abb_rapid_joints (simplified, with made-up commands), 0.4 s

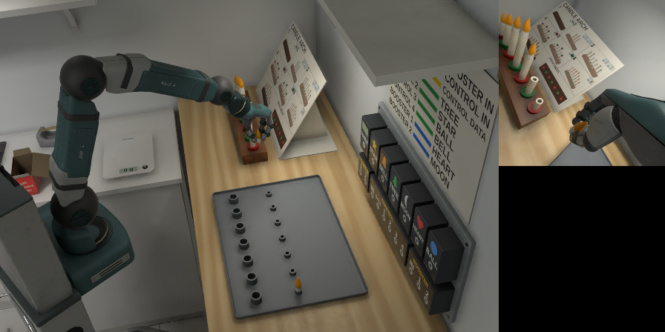R joints 12 13 110 21 0, 596 -95 158, 0 0 -100, 98 -20 0, 10, tips 14 32 124, 24 57 126, 6 57 125. Torso joints 568. Base. Camera -260 -1078 1131, 49 59 -64, 73 -68 -7
MoveAbsJ [11.6,12.7,109.5,20.9,-0.3], v10, fine, tool0;
g_MoveTo 9.7;
Set_thumb [14.5,32.1,124.1];
Set_index [24.1,56.6,126.1];
Set_middle [6.2,56.9,125.3];
Set_torso [567.6];
Set_base [0.0,0.0,0.0];

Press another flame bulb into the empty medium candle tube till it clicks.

MoveAbsJ [1.9,19.2,98.6,25.3,0.1], v300, fine, tool0;
g_MoveTo 6.2;
Set_thumb [15.0,34.1,124.1];
Set_index [23.8,54.4,125.5];
Set_middle [6.2,56.8,125.3];
Set_base [-0.1,-0.1,0.0];
